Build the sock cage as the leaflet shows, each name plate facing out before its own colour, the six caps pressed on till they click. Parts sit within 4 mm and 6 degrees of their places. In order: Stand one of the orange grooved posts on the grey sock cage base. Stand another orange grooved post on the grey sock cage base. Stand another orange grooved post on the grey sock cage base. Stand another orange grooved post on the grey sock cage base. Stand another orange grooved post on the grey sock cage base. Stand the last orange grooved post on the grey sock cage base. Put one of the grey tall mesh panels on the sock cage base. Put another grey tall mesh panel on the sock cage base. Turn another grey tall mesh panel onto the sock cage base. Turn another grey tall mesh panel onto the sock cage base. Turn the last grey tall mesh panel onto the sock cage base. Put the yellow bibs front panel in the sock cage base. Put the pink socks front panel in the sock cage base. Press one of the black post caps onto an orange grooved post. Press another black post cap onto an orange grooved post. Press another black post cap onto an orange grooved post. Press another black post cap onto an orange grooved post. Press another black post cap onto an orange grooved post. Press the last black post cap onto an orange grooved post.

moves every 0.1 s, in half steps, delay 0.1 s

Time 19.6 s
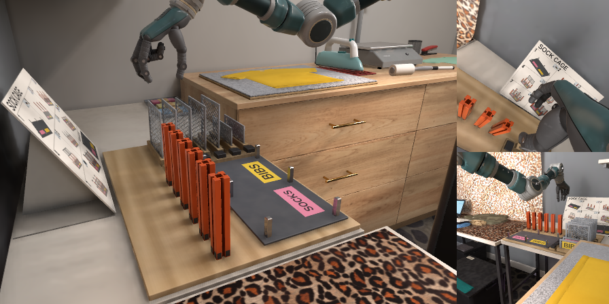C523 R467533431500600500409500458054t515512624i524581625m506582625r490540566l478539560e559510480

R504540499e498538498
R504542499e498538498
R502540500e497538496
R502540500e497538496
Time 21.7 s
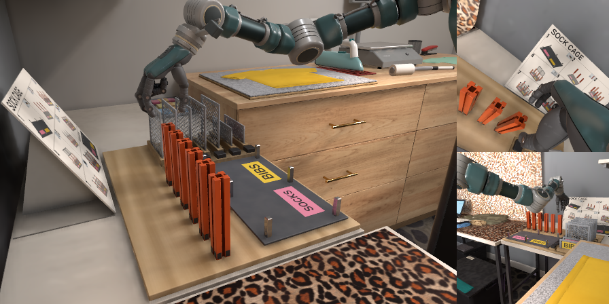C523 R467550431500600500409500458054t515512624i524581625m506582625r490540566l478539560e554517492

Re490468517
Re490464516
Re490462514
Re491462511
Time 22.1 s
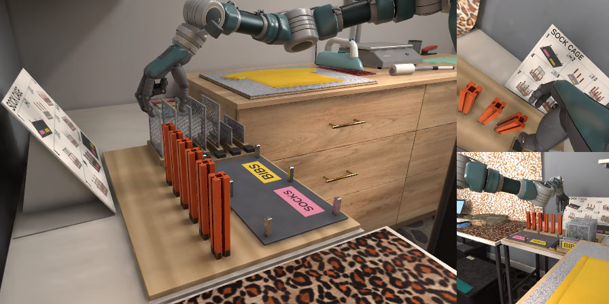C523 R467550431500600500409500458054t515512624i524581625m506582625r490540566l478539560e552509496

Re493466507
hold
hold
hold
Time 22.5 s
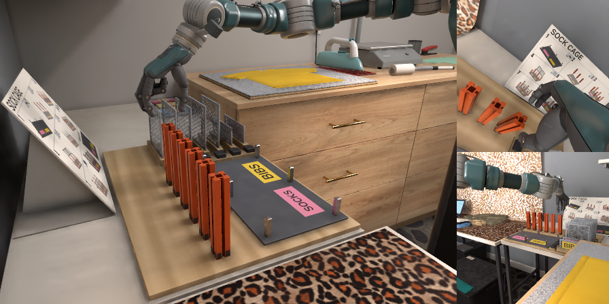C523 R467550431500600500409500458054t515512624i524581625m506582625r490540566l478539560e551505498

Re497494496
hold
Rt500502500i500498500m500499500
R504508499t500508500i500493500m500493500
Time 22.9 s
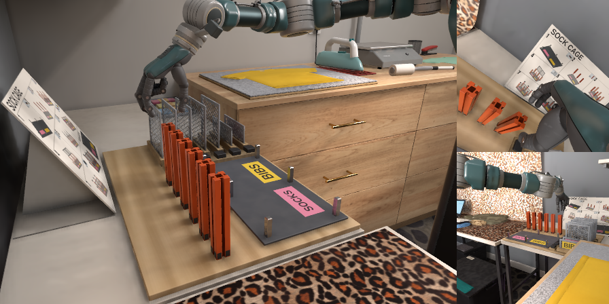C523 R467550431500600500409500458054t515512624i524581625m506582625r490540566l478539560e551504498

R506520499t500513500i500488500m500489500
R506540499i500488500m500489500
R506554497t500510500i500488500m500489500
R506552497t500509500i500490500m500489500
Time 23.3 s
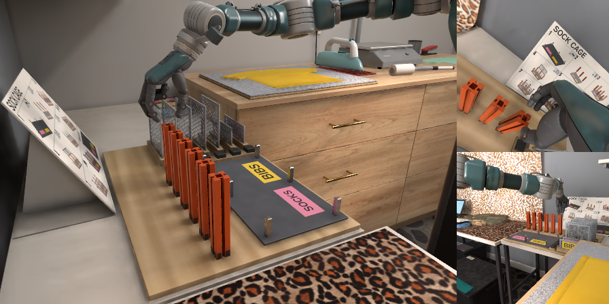C523 R468556431500600500409500458030t515524624i524569625m506570625r490540566l478539560e552508497

R504536497t500508500i500495500m500496500
R504518501t501500500i500499500
R504510501502500500500t501508497i499496498m500498498r500500498l501500498
Rt502515495i498492497m500493497r500500497l501500497
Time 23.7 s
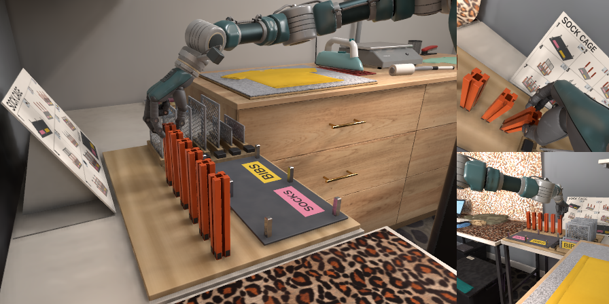C523 R468563430500600500409499458023t515527625i524565626m506565625r490540566l478539560e552510497

Rt502519494i498490497m500492497
Rt502517495r500500497l501500497
Rt502517495i499489497m500492497r500500497
Rr500500497l501500498
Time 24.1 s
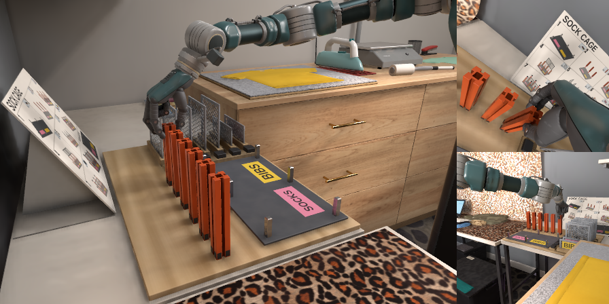C523 R468563430500600500409500458021t515528624i523564625m506564624r490540562l479539556e552510496

Rt502518495i499490497r500500497l500500498
hold
R504488499r500500497l500500498
R506472501
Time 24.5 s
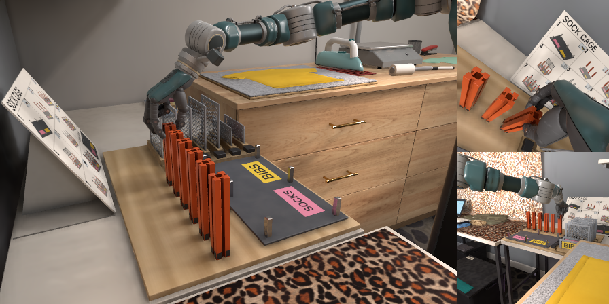C523 R468563430500600500409500458020t515528624i524564625m507564624r491540559l479539554e552510496

R506446501
R509426505t503518494r499501499l500501499
R532430524
R557448549500502500500e516480585
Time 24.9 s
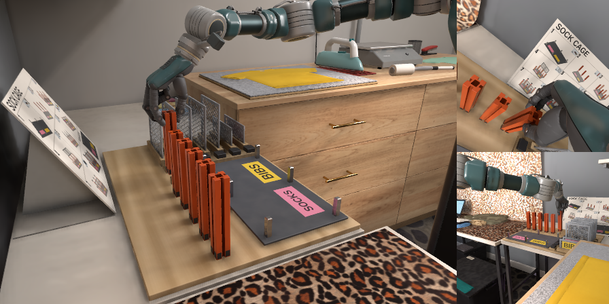C523 R469551431500600500409500458020t515528624i524564625m507564624r490540557l479540552e552505502

R570474565r500501499l500501499e523488596
R569492563e531494591
R555510547e525498565
R536518529t502518495r500502499l500501500
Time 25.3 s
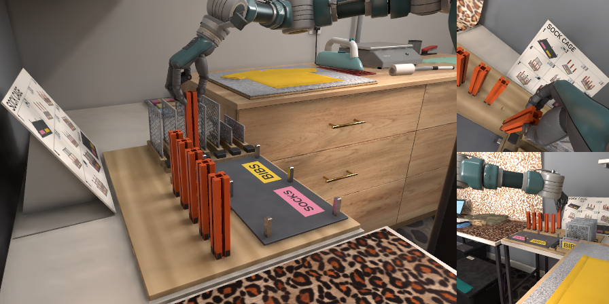C523 R483547445499600500409499459020t515529624i524564625m507564624r490541556l478541551e557503522

R518514512
R506504503
hold
hold
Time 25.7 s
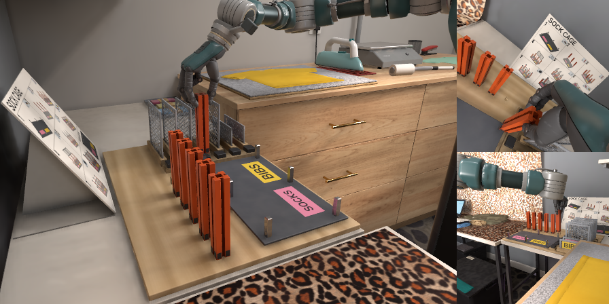C523 R486550447500600500409500459021t515528624i524564625m507564624r490543556l478542551e559503524

hold
hold
R504498499
R506496499
hold
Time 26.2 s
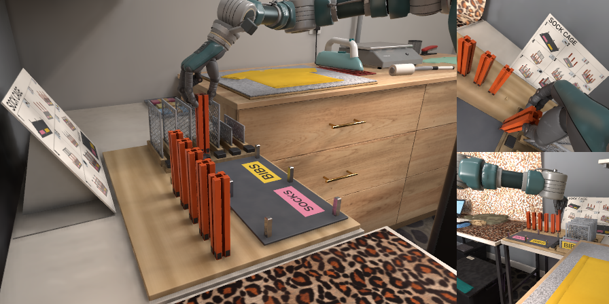C523 R486549447500600500409500459021t515528624i524564625m507564624r490543556l478542551e559503524

hold
hold
R502500500
R500504500
R500506498498498498500
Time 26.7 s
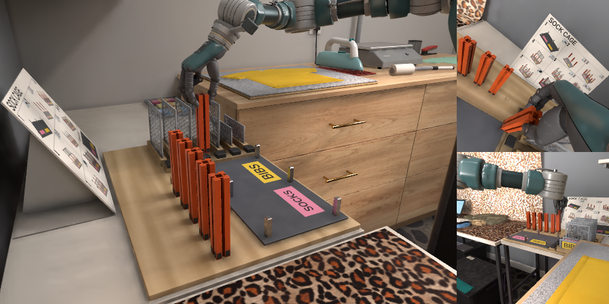C523 R486550447500600500409500459021t515528624i524564625m507564624r490543556l478542551e559503524

R500508498
R502508500500500500500
R504510499
R504510499
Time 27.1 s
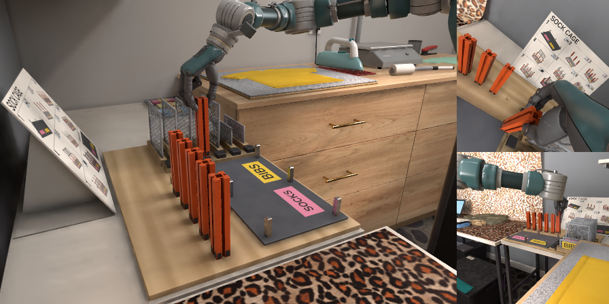C523 R485552447501600500409500458021t515528624i524564625m507564624r490543556l478542551e559504524

R502508500
R502508500
R504510499
R504510499
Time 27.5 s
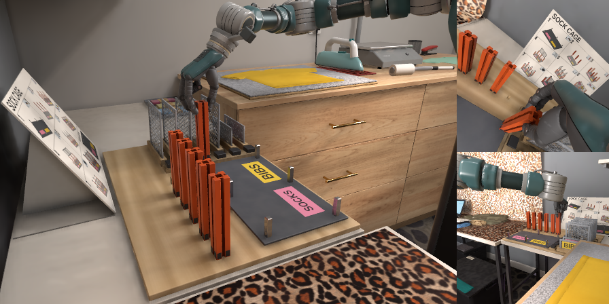C523 R485555447501600500409500458021t515528624i524564625m507564624r490543556l478542551e559505524

R502508500
R502508500
R504510499t503518494m499493498
R504510499
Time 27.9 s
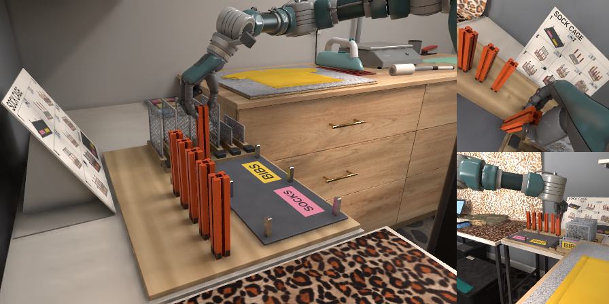C523 R485557447501600500409500458021t515528624i524564625m507564624r490543556l478542551e559506523

R502508500
R502508500
R504510499
R504510499
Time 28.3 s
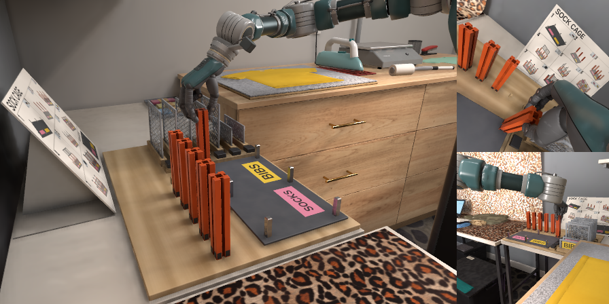C523 R485560447501600500409500458020t516529624i524564625m506564625r490543556l478542551e559507523

R504508499
R502506498
hold
R504500499
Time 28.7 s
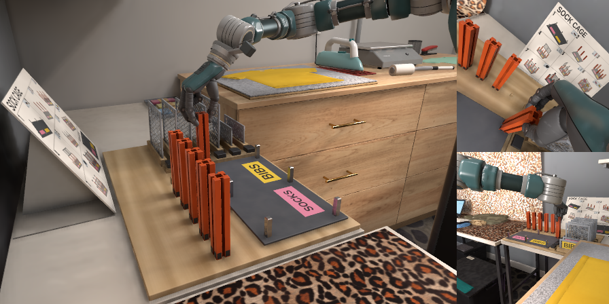C523 R485561447500600500409500458020t516529624i524564625m506564625r490543556l478542551e559508523

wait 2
Rt501510498i499494499m500496499
R502498500t500501500i500499500m500499500
Rt500499500i500501500m500501500
R502494500t500499500i500502500m500502500
R502480500t500499500i500502500m500503500
R501460496t500498500i500503500m500503500
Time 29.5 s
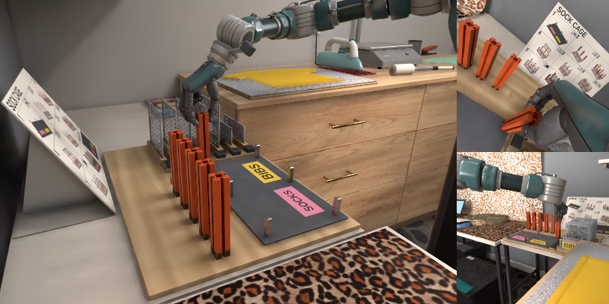C523 R485560447501600500409500458025t515526624i524566626m506566625r490543556l478542551e559507523

R501442478t500493500i500508500m500508500r500499502l500499501
R498436454t500487500i500513500m500513500r500498506l500500503
R493456422i499512500m500512500r500499505l500499503
R490484400r500499503l501498506e470500413
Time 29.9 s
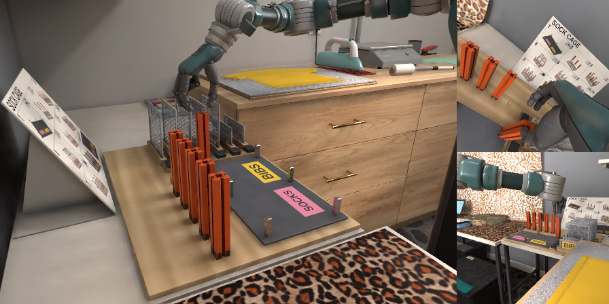C523 R484548438501600500409500458048t515515624i524578626m506579625r490541561l478541554e555505515

R489500390r500500502e472498403
R489500392502500502500r500500502
R492500396r500500502l500500502
R493504406r500500502
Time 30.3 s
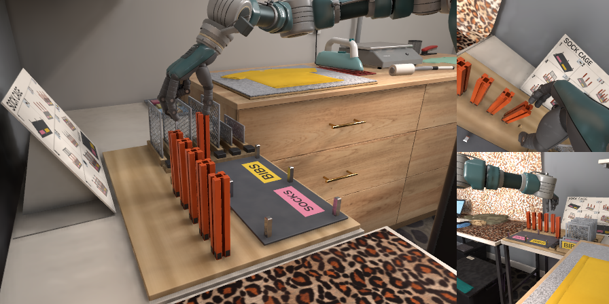C523 R481549414501600501409501458054t515513624i523581626m506581625r490541563l479539558e551505493

R495512434r500500502
R499520464
R500516488r500499501
Rr500499501
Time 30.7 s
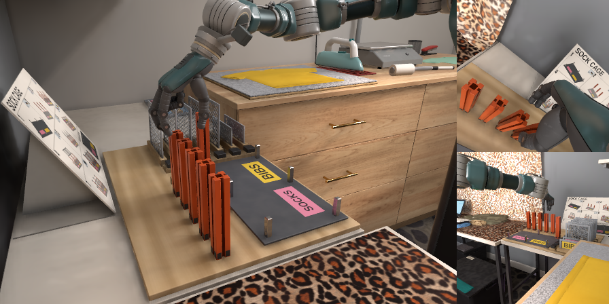C523 R480552404500600501409501458054t515512624i523581626m506581625r490541565l478539559e551506483

hold
R504498499500500502500
hold
hold
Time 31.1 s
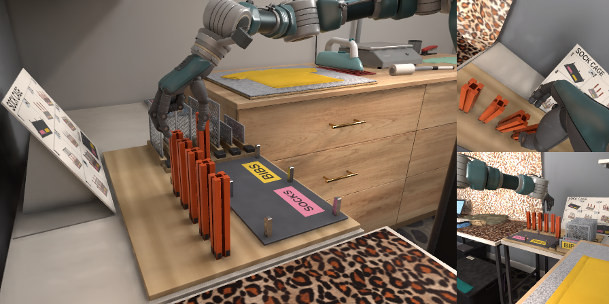C523 R480552404500600501409500458054t515512624i523581626m506581625r490540566l478539559e551506483

R502508500t500503500i500497500m500497500
R504520499t500509500i500492500m500492500
R504536497t500512500i500488500m500488500
R504544497t500511500i500487500m500488500
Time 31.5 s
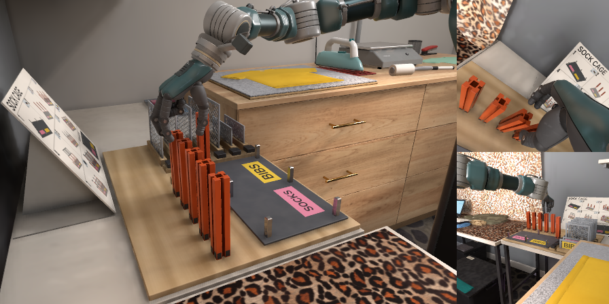C523 R480557404500600501409500458039t515520624i523573626m506574625r490540566l478539559e551508483

R504540497498500502500t500510500i500487500m500488500
R504526497t500509500i500494500m500495500
R504510499t500499500m500495500
R504504499t500503499i500496499m500498499
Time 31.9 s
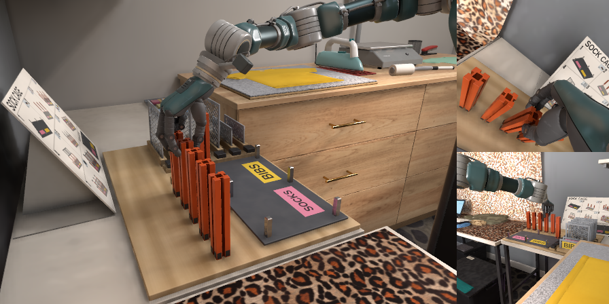C523 R480563404499600500409499458023t515527625i524565626m506565626r490540566l478539559e552511482

Rt501510497i499492498m500495498r500500498l501500498
Rt502519494i499490496m499493496r500500497
Rt502520494i498490497m499492497l501500497
Rt502520494i498489496m499491497r500500497
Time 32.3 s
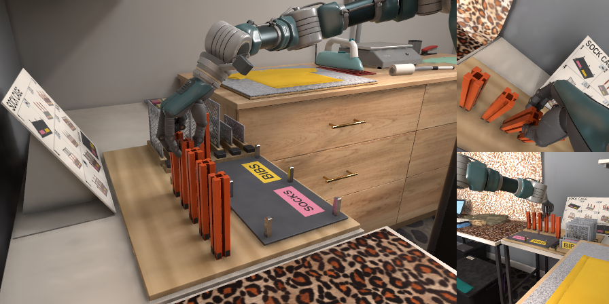C523 R480563404499600500409499458020t515528624i524563625m506563624r490540563l479539557e552511482

Rr500500497l501500498
Rr500500497l500500498
R502498500t503519494r500500497l500500498
R502484500
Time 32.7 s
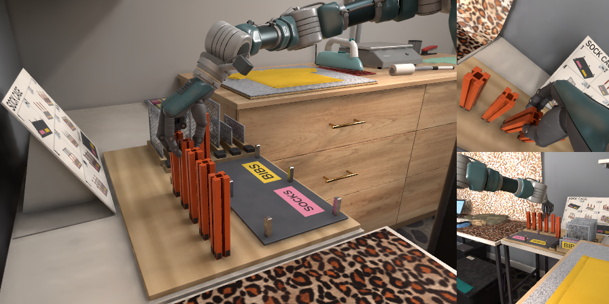C523 R480563404499600500409499458020t515528624i523563625m506563625r491540560l479539554e552511482

R504466499i499489497m500492497r500501497l500501498
R506442501500500500500
R515430504e491468511
R544434512i498488496r499501499l500501499e493472537
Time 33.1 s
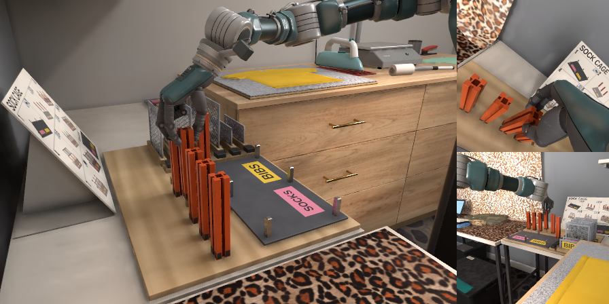C523 R481553404499600500409499458020t515528624i524563626m506563625r491541557l479540552e551507484

R574452522e498486559
R586476526e502498560
R584498525r500502499l500501499
R563514516
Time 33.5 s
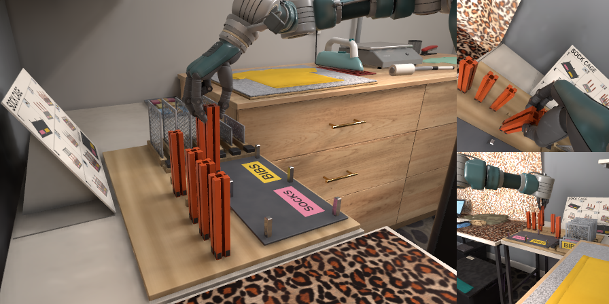C523 R497547410499600500409499458020t515528624i524563626m506563625r490542556l478541552e551506498

R540518509
R521514503
hold
hold
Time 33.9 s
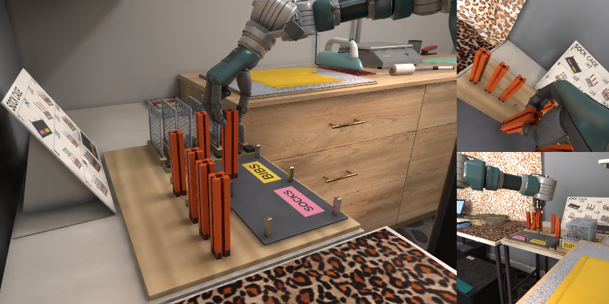C523 R502550411499600500409499458020t515528624i524563626m506563625r490543556l478542551e552507501

hold
R502498500
R502502500500498500500
R502506498500496500500
R502510500
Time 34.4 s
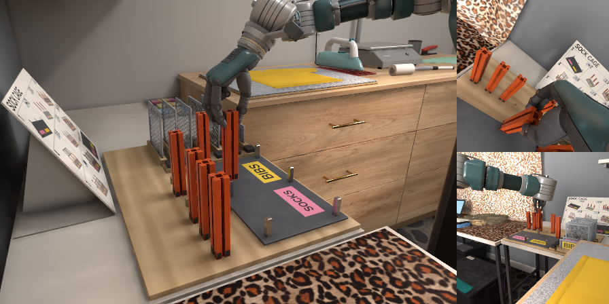C523 R502551411499600500410499457020t515528624i524563626m506563625r490543556l478542551e552507501

R504510499
R504510499
R504508499
R502508500
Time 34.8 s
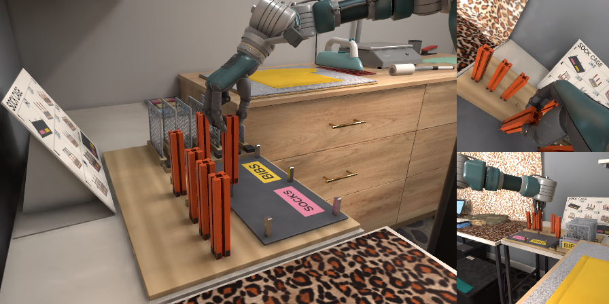C523 R502553411499600500410499456020t515528624i524563626m506563625r490543556l478542551e552509501

R502508500
R502510500
R504510499
R504510497
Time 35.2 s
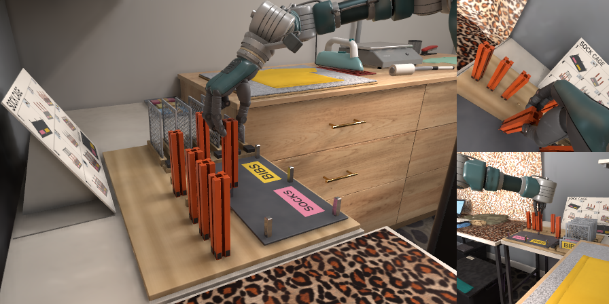C523 R502556411499600500410499456020t515528624i524563626m506563625r490543556l478542551e553510501

R504510497
R502510500
R502508500
R502508500
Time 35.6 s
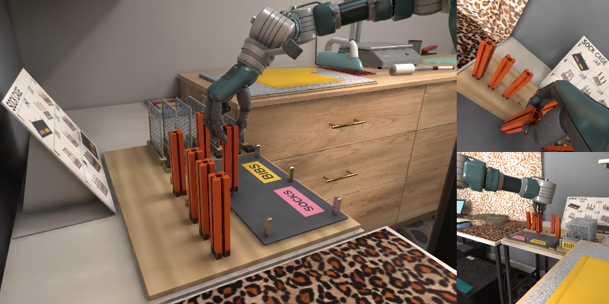C523 R502558411499600500410499456020t515528624i524563626m506563625r490543556l478542551e553511501

R502508500
R502510500
R504510499
R504510499
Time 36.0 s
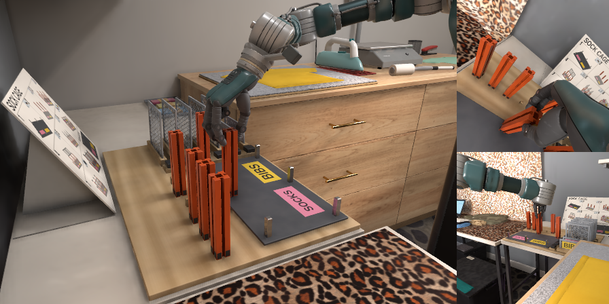C523 R502561411499600500410499456020t515528624i524563626m506563625r490543556l478542551e553512501

R504506499
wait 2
Rt502518495
Rt501509498i499495499m500496499
R502498500t500499500i500501500m500501500
R502496500
R502494500t500499500i500502500m500502500
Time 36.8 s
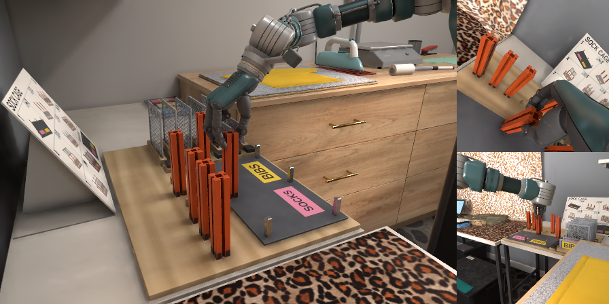C523 R502561411499600500410499456024t515526624i524564626m506564625r490543556l478542551e553512500

R502482500t500499500i500502500m500502500
R504466497t500497500i500503500m500503500
R502446488t500491500i500510500m500509500r500499502l500500502e493476491
R500436474t500487500i500515500m500514500r500498506l501498505e488470473
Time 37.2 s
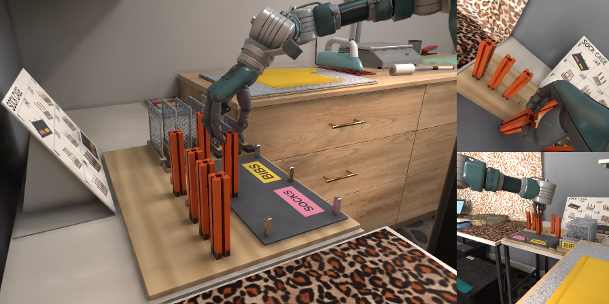C523 R502555410499600500410499456032t515522624i524569626m506569625r490543556l478542551e552509500

R496452442t500490500m500513500r500499504l500498503e488478443
R494480414500502500500r500497504l501498505
R495496402r500498504l500500503
R495498404
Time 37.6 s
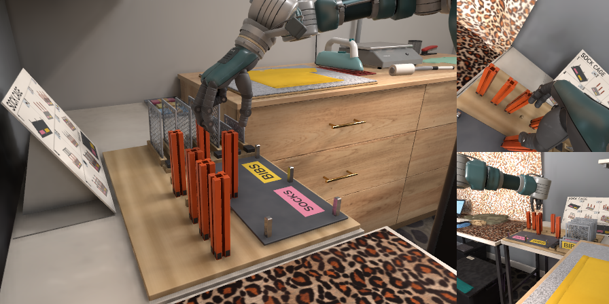C523 R501549393500600500410500457054t515512624i524581626m506581625r490539562l478540557e551506483

R495496406l500500502
R495498406500502500500r500501502
R495502408
R496508416
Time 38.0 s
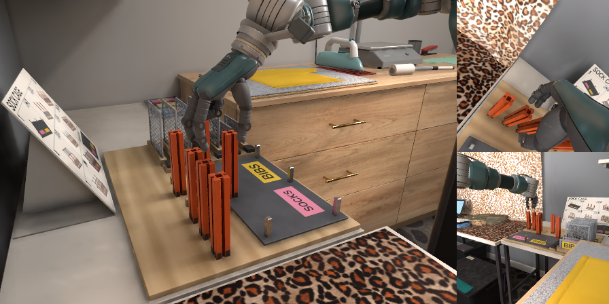C523 R499549373501600500409501458054t515512624i524581626m506582625r490540565l478540559e555505460

R499516446
R500518474
R499512494
R502504500
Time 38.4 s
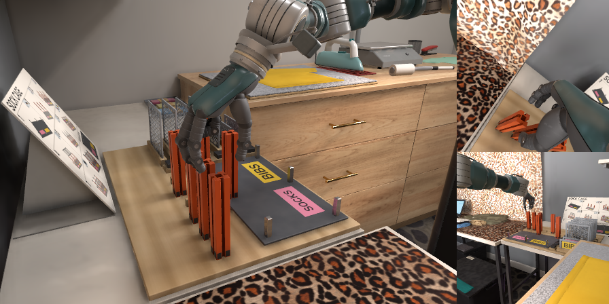C523 R498552365500600500409500458054t515512624i524581626m506582625r490540566l478540559e559505450

hold
hold
R504508497t500503500i500497499m500497500
R504520497t500509500i500492499m500492500
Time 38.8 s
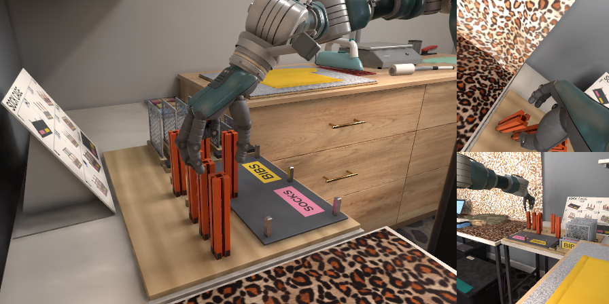C523 R498553365500600500409500458053t515512624i524580626m506581625r490540566l478540559e559505450

R504536497500500502500t500512500i500488500m500488500
R504546499t500511500i500489500m500488500
R506540499t500510500i500489500m500488500e507512491
R504526499t500509500i500495500m500495500
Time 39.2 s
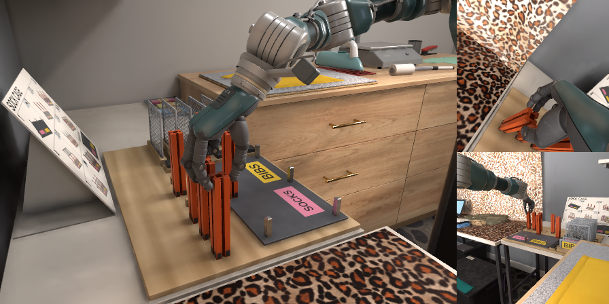C523 R498562364499600500409499458026t515525624i524567625m506567625r490540566l478540559e560509449

R504512499t500505500i500495500m500495500
R506506501t500502499i500498499m500498499
Rt501509497i499494498m500494497r500500498l501500499
Rt502517494i498492497m500491496r500500497l501500497
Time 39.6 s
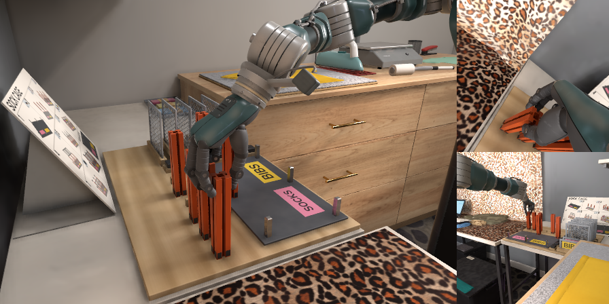C523 R498563364499600500409499458022t515527624i524564625m506564625r490540565l478540559e560509449

Rt502519495i499492498
Rt502519495i499491498m499491497r500500497
Rr500500497l500500498
Ri498490497l500500498
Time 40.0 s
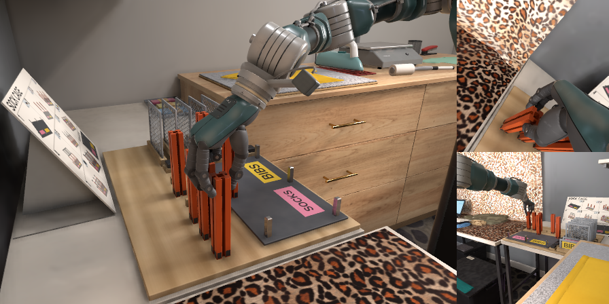C523 R498563364499600500409499458021t515529624i524564625m506564625r490540561l479540556e560509449

R504498499r500500497l500501498
R504486499
R504468501t503518494r500501497l500501498
R504444501
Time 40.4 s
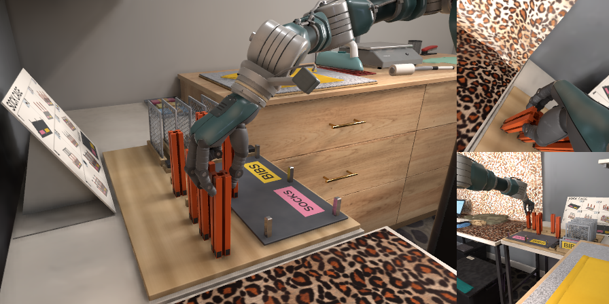C523 R498560364499600500409499458021t515528624i523564625m506563625r490540558l479541553e560508450

R513430504
R541434517r499501499l500501498
R569452533
R582476539e477502566
